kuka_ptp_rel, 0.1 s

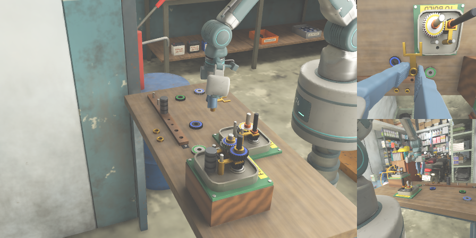R joints -17 36 98 0 45 22, 579 171 943, 1 0 -100, 8 100 0, 16. Torso joints 196. Base. Camera 846 1301 1567, -11 -85 -51, -99 13 0

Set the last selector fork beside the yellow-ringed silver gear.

PTP_REL {A1 -1.52, A2 -0.22, A3 0.58, A4 -0.01, A5 -0.36, A6 1.53}
GRIP(0.0)
